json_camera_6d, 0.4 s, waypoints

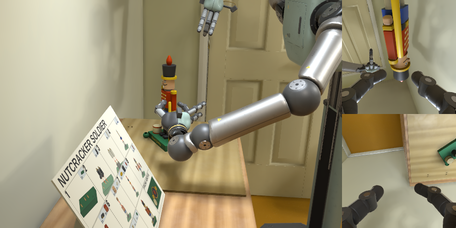R 144 -341 1644, -25 90 35, -15 32 -94, 44, tips 0 -32 145, 23 103 129, 0 30 146, -23 102 130. L 4 -32 1339, -10 -56 82, -98 -11 -19, 36, tips 0 27 145, 23 -100 131, 0 -26 147, -23 -102 129. Base. Camera 590, 2 -95 -32
{"right": {"position": [0.144, -0.341, 1.644], "rotation": [0.956, 0.289, -0.056, -0.151, 0.317, -0.936], "gripper": 0.044, "thumb": [0.000, -0.032, 0.145], "index": [0.023, 0.103, 0.129], "middle": [0.000, 0.030, 0.146], "ring": [-0.023, 0.102, 0.130]}, "left": {"position": [0.004, -0.032, 1.339], "rotation": [-0.195, 0.824, 0.533, -0.976, -0.107, -0.191], "gripper": 0.036, "thumb": [0.000, 0.027, 0.145], "index": [0.023, -0.100, 0.131], "middle": [0.000, -0.026, 0.147], "ring": [-0.023, -0.102, 0.129]}, "base": [0.000, 0.000, 0.000]}

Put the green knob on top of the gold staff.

{"right": {"position": [0.144, -0.341, 1.644], "rotation": [0.956, 0.289, -0.056, -0.151, 0.317, -0.936], "gripper": 0.044, "thumb": [0.000, -0.031, 0.145], "index": [0.023, 0.103, 0.129], "middle": [0.000, 0.030, 0.146], "ring": [-0.023, 0.103, 0.129]}, "left": {"position": [0.008, -0.025, 1.307], "rotation": [-0.195, 0.823, 0.533, -0.976, -0.107, -0.191], "gripper": 0.036, "thumb": [0.000, 0.028, 0.145], "index": [0.023, -0.103, 0.128], "middle": [0.000, -0.026, 0.147], "ring": [-0.023, -0.102, 0.129]}, "base": [0.000, 0.000, 0.000]}
